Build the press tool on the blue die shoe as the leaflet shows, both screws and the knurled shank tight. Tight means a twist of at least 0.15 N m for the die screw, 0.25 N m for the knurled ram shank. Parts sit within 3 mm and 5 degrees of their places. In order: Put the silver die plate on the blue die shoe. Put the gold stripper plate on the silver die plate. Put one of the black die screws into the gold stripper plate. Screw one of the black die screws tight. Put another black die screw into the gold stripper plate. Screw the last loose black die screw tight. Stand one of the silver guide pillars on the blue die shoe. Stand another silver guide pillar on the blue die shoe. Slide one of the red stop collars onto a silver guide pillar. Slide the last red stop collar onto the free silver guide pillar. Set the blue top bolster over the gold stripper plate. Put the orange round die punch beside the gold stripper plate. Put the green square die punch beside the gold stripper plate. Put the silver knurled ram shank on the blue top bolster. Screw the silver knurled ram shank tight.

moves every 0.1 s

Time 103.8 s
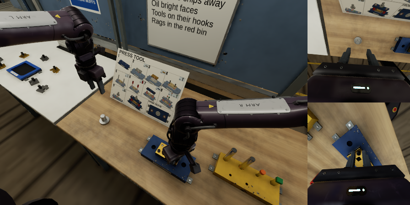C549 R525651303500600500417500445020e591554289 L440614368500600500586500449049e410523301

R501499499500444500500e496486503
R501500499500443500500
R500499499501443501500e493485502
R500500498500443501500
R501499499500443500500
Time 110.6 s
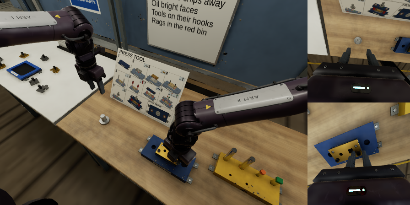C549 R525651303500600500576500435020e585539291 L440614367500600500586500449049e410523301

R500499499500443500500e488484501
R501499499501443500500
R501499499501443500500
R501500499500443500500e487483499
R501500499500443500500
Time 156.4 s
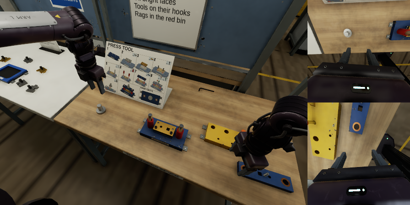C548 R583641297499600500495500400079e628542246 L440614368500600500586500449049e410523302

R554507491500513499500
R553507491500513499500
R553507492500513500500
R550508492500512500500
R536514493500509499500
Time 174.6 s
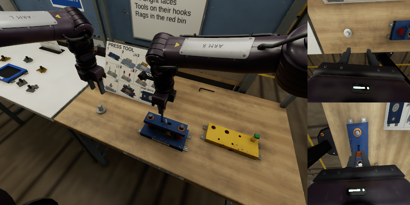C549 R512622344500600500540500592016e563529293 L441614367500600500586500449049e411523301

R501504498
R501502498
hold
hold
hold
hold
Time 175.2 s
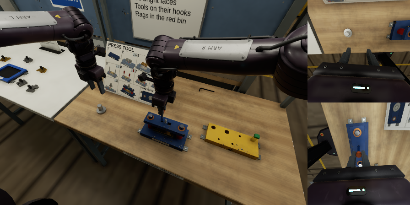C549 R512623344500600500540500592016e563530293 L441614367500600500586500449049e411523301

hold
hold
R502499497
hold
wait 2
R501502499500500501500
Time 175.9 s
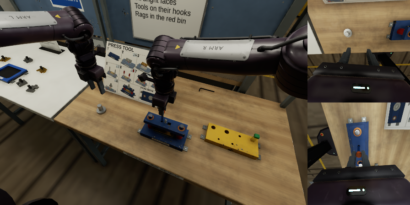C549 R512623343500600500540500592016e563530293 L441614367500600500586500449049e411523301

R500505499501500502500
R501505498
R501504498
R501503498
hold
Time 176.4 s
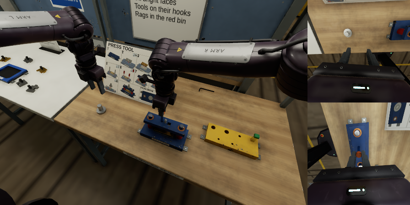C548 R512625344499600501540500592016e565531294 L441614367500600500586500449049e410523301

hold
hold
R501500498
R501498498
R501497498
hold
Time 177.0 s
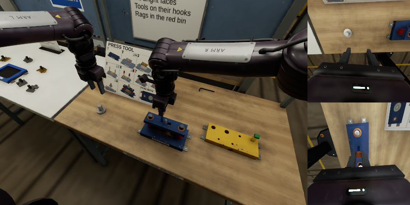C549 R512625343499600501540500592016e565531293 L441614367500600500586500449049e411523301

R501500498
R501503498
hold
hold
hold
R501499499
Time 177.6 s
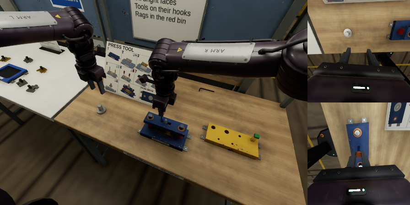C549 R512625344499600501540500592016e565531294 L441614367500600500586500449049e411523301

R501498498
R501497498
R502497498
R502500498
R501503498
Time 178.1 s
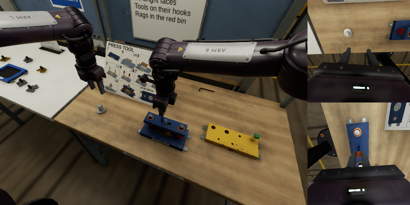C549 R512625343499600501540500592016e565531294 L441614367500600500586500449049e411523301

R501503499
hold
hold
hold
R501509498
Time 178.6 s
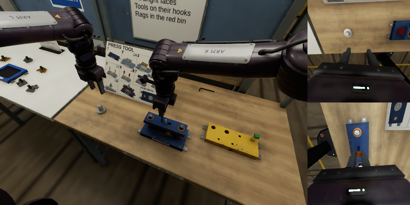C549 R512626343499600501540500592016e565531294 L441614367500600500586500449049e411523301

R501520498
R501525499
R501524499
R501520499
R501514498
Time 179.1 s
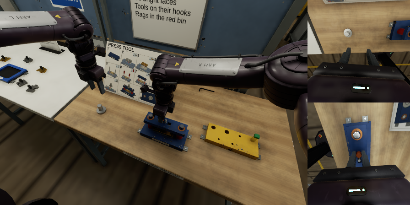C549 R512638344498600500540500592016e564538296 L441614367500600500586500449049e411523301

R501509498
hold
hold
R500500500
R499493501
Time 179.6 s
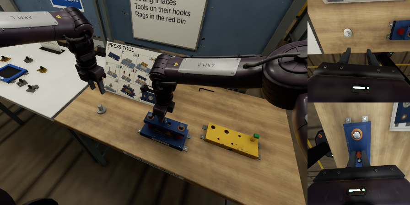C548 R512637344499600500540500592016e563538296 L441614368500600500586500449049e411523302

R499495501
R499500500
R499504499
R500505500
R501505499
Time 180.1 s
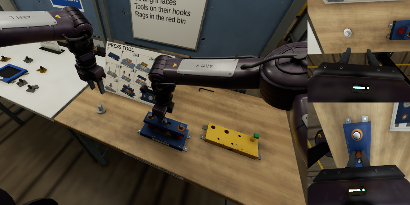C548 R512639344499600500540500592016e562539296 L440614368500600500586500449049e410523301

R502505497
R502503497
hold
hold
R502500498500500500515
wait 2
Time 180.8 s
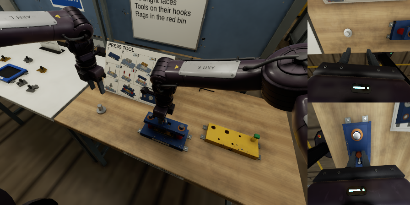C549 R512640344498600501540500592016e564540296 L441614367500600500586500449049e411523301

hold
hold
R501499498
hold
hold
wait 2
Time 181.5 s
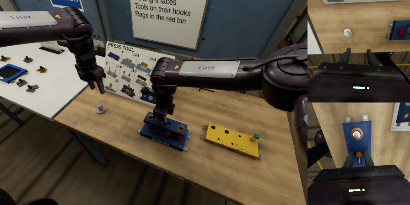C549 R512640343499600501540500592031e564540296 L441614367500600500586500449049e411523301

R502486498
R507473498500501500503
R521470496500508500500
R536475493499515500500
R547487492499520500500
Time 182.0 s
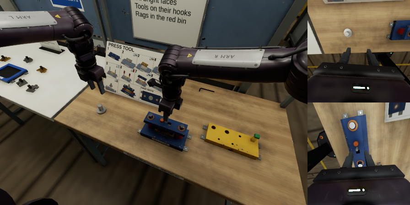C549 R521629342499600501550500586034e573533293 L441614367500600500586500449049e411523301

R551500492500522500500
R552507492500522500500
R551507492499521500500e534504487
R552507491499521500500
R551507491500521500500
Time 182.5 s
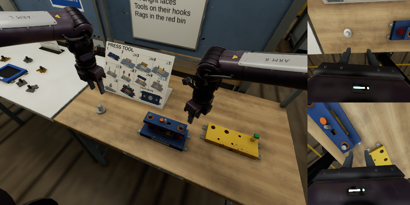C549 R548631338499600500581501559034e595534285 L440614367500600500586500449049e410523301

R552507491500521499500
R553507492500522499500
R552507492500522500500
R552507492499521500500
R552507492499521500500e519504482
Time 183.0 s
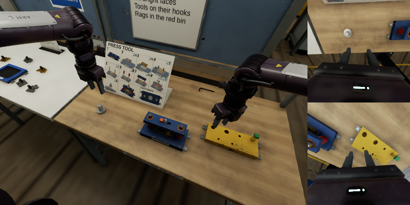C549 R577635335499600500598501521034e611538274 L440614367500600500586500449049e410523301

R551507491500521500500
R551506492500521499500
R551507492500522499500
R551507492500522500500
R549508492500520500500
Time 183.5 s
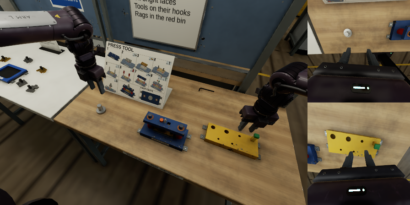C548 R605639331499600500598501480034e620542263 L440614367500600500586500449049e410523301

R542513493500517499500
R533518494500514499500
R518520496500508500500
R505518498
R499510500501500499500
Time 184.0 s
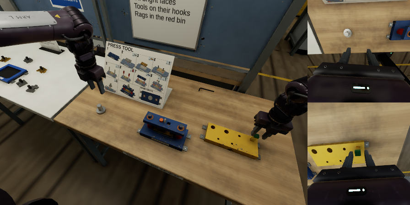C548 R619649329499600500592501460034e622547261 L440614368500600500586500449049e410523301

hold
R499499499
R499499498
hold
R499499500
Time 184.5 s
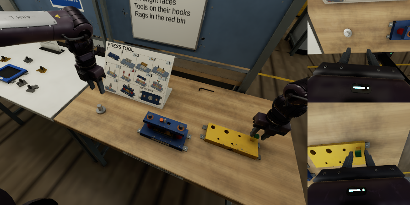C548 R619650328500600500592500460034e622548261 L440614367500600500586500449049e410523301

R498499500500500500465
hold
R499499499
hold
hold
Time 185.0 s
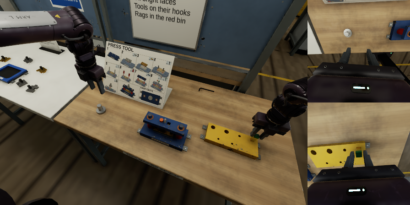C549 R619650329500600500592500460020e622548261 L440614367500600500586500449049e410523301

hold
R500497499
R500487499e499492501
R499473499
R497461499
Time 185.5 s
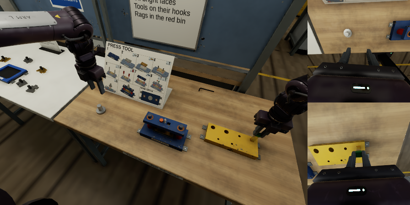C549 R619645329500600500592500460018e622545260 L440614367500600500586500449049e410523301

R492454499500501500500
R480456500500508500500
R467464502499516500500e493486507
R457477504499520500500e488485514
R451487505500522500500e485488519
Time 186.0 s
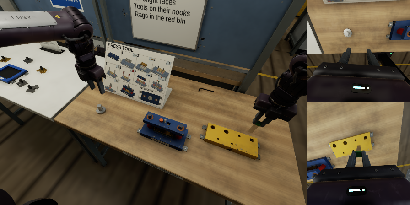C548 R606625330500600500582500442018e621536260 L440614368500600500586500449049e410523302

R449491505500523500500e483488520
R449492504500523501500e481490522
R450492504500523501500e480492522
R450492504500523500500e477491523
R449492504500523500500e474489523
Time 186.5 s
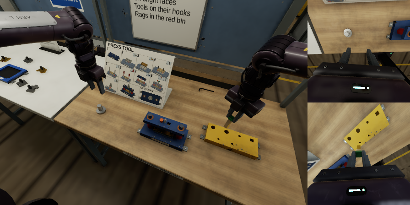C549 R578621333500600500549500413018e611530270 L440614367500600500586500449049e410523301

R450493504500523500500e472489522
R450493504500523500500e471494522
R450492504500523500500e468493521
R451492504500523501500e467494520
R451492504500523501500e465494519
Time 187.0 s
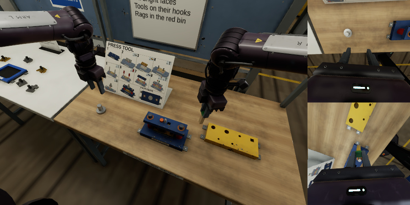C549 R550617337500600500508500400018e596525281 L440614367500600500586500449049e410523301

R450493504500523500500e462495518
R451493505501523500500e460499517
R452497504501524500500e458500515
R456503503500523500500e462504513
R471512501500514501500e474510511
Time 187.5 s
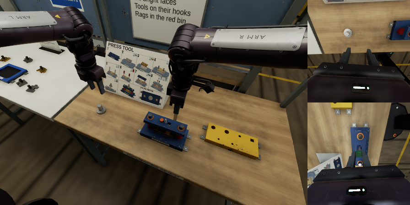C549 R526615339501600500468500405018e575524290 L440614367500600500586500449049e410523301

R488519500500505501500
R499515500
R502508499
R501504498
R500502498
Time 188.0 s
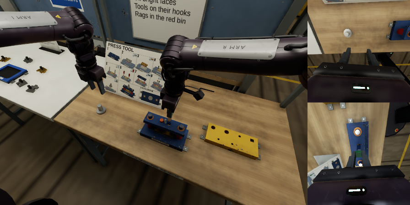C549 R520623340500600499460499408018e572529292 L441614367500600500586500449049e410523301

hold
R501499498
hold
hold
R502502498
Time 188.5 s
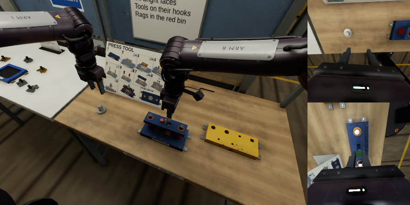C549 R520623340500600499460499408018e572529292 L441614367500600500586500449049e410523301

R501505498
R501506499
R501505499501500500500
R501503499
hold
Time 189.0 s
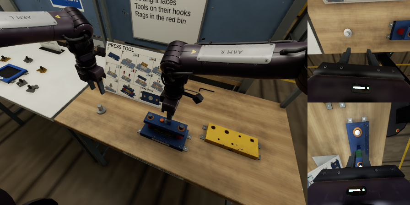C549 R520626340500600500460500408018e573530292 L441614367500600500586500449049e410523301

R501499498
hold
R500500498
R500509498
R501519498
R501524499
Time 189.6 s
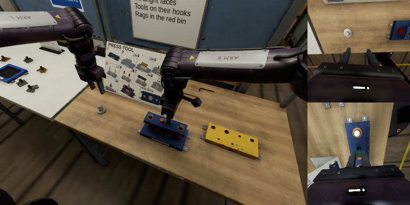C549 R520632340500600500460500408018e572533293 L440614367500600500586500449049e410523301

R501523499
R501519498
R501514498
R501507498
R501502499
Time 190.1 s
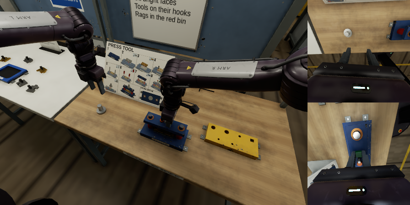C549 R520640340500600500460500408018e571539295 L440614367500600500586500449049e410523301

hold
hold
R501501499500500500515
hold
hold
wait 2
